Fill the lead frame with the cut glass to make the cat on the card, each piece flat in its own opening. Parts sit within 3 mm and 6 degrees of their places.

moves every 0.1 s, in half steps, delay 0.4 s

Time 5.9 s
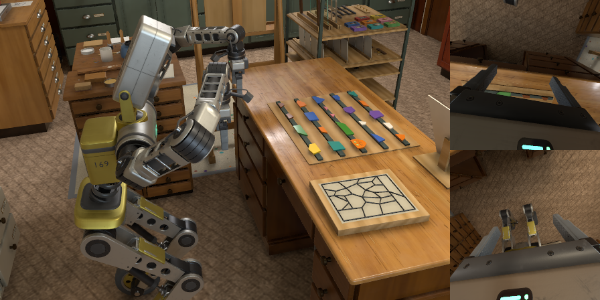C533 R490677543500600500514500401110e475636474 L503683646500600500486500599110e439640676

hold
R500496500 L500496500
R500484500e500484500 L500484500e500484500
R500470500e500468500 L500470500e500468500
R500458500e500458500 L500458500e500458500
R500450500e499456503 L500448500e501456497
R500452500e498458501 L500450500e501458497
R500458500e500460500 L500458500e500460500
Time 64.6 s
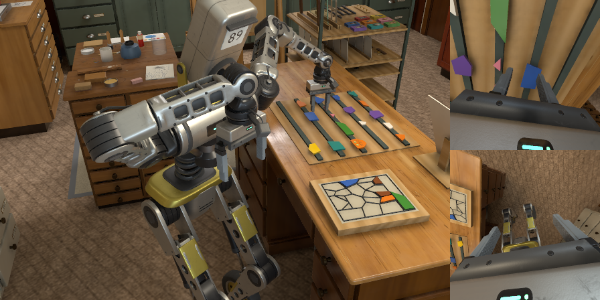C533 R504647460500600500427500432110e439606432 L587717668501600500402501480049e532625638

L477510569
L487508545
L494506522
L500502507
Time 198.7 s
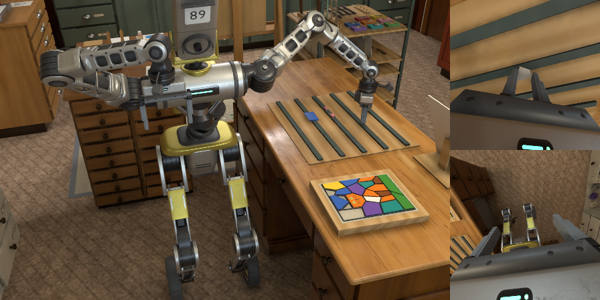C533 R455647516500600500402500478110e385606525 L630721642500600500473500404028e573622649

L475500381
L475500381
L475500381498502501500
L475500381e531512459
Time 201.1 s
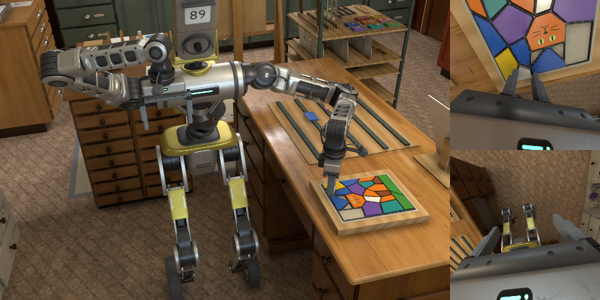C533 R455647516500600500402500478110e385606525 L575721531500600500468500405028e596673600

hold
L498506501
L497512502
L498514501
L500512500
L500508500
L500504500500500500505
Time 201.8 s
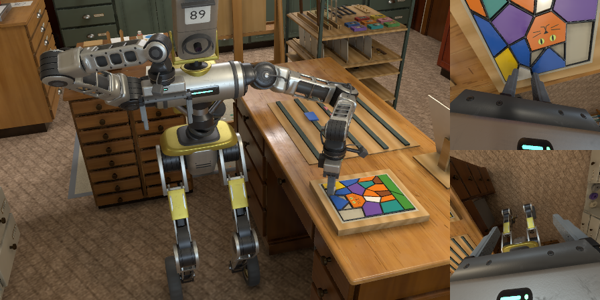C533 R455647516500600500402500478110e385606525 L575722532500600500468500405028e596673600

hold
hold
hold
hold
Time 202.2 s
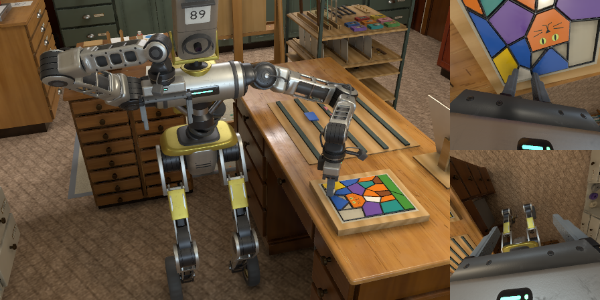C533 R455647516500600500402500478110e385606525 L575724532500600500468500405029e596674601

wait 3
L500486500
L504474502
L523472508500504500500
L547480514500510500500
L576486528500516500500
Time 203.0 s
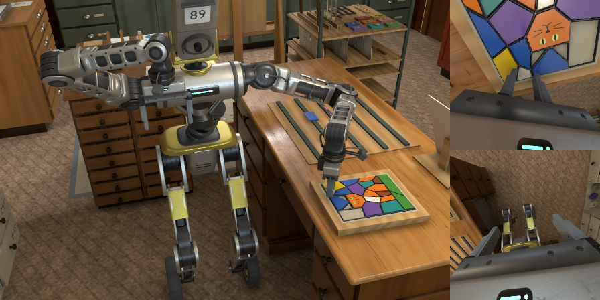C533 R455647516500600500402500478110e385606525 L575724532500600500468500405033e596674600

L595490540501520502500
L598492554501522502500
L595496568500522500500e491342540
L584498585499522498500e474350536
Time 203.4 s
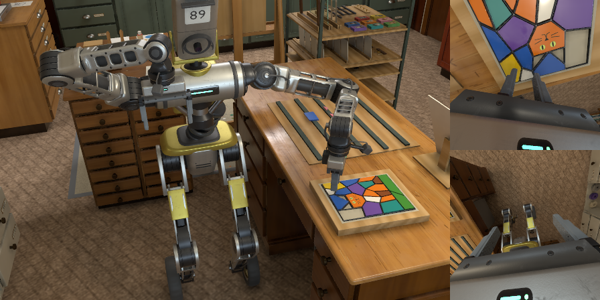C533 R455647516500600500402500478110e385606525 L582719534500600500463500407033e598664606

L576498604499520498500
L565498615500520500500
L553498619500522500500
L542500624500524500500
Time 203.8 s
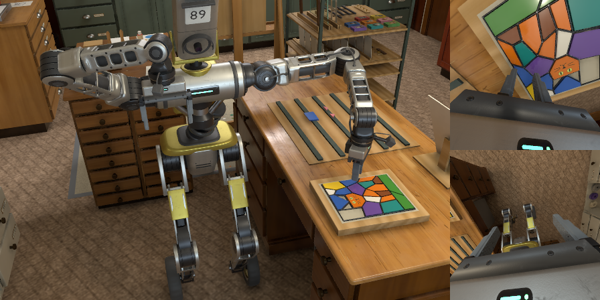C533 R455647516500600500402500478110e385606525 L603718547500600501448500414033e596634615

L533500629500522500500
L522500630503522501500
L514500631503522501500
L504502630502522499500
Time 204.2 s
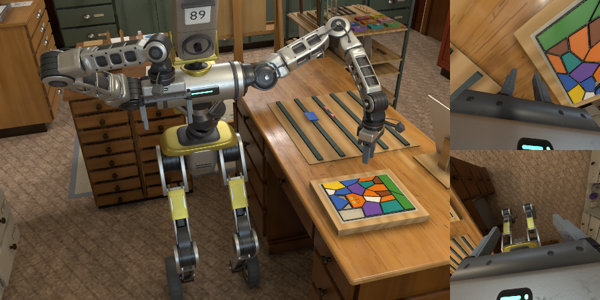C533 R455647516500600500402500478110e385606525 L616717572500600499436500423033e587618625

L495500630500522500500e451494563
L483500630501524502500e446498566
L476500630503524501500e442500564
L470500628502522499500
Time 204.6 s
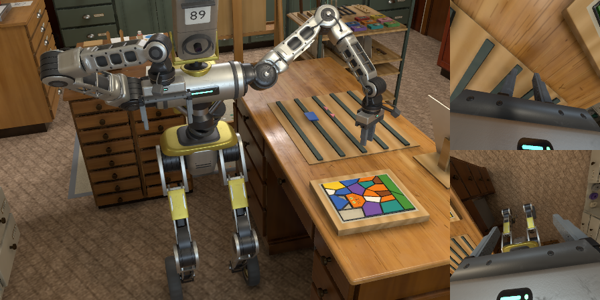C533 R455647516500600500402500478110e385606525 L620717601500600500424500435033e578613637

L469500626500522500500
L469502626501522502500e451494531
L468502627501522502500e480472493
L469500626502522499500e496470481
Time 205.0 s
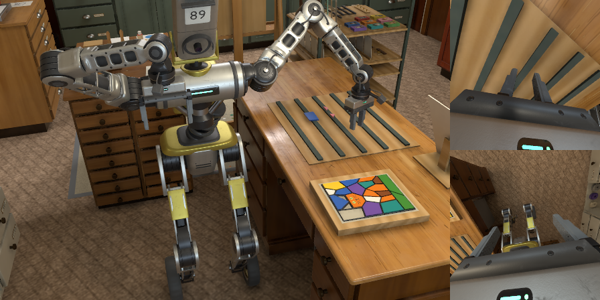C533 R455647516500600500403500478110e385606525 L616717629500600500414500448033e565613651

L471500625502522499500e498488492
L472506616502520499500e497508506
L475510600500516500500e496520516
L480510574501510502500e499520514
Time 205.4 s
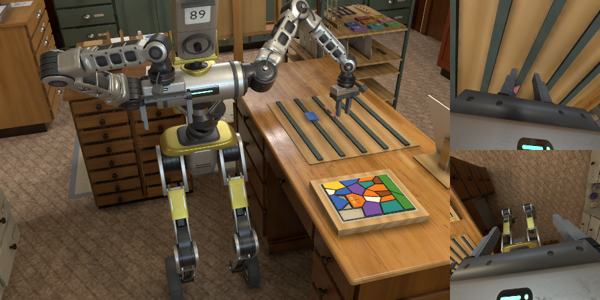C533 R455647516500600500402500478110e385606525 L608718656500600499407499462033e558610653

L489510548501506502500e504514507
L495506524e505508501
L498502508
hold
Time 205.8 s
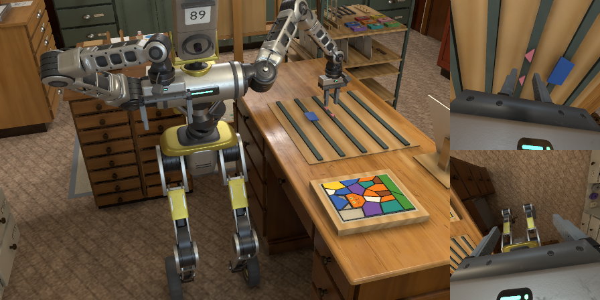C533 R455647516500600500402500478110e385606525 L602719680500600499403500474033e557613656

hold
hold
hold
L502518499500502500493
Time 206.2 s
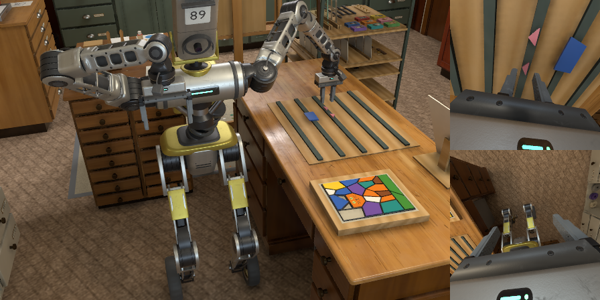C533 R455647516500600500402500478110e385606525 L601720684500600500403500476033e558614657

L503534498
L502538499500502500500
L501528502
L500516500
L500506500
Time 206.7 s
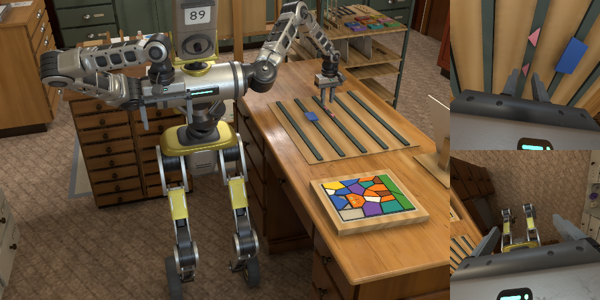C533 R455647516500600500402500478110e385606525 L601724684500600500403499477026e559617657

L500502500
hold
L500500500500500500484
hold
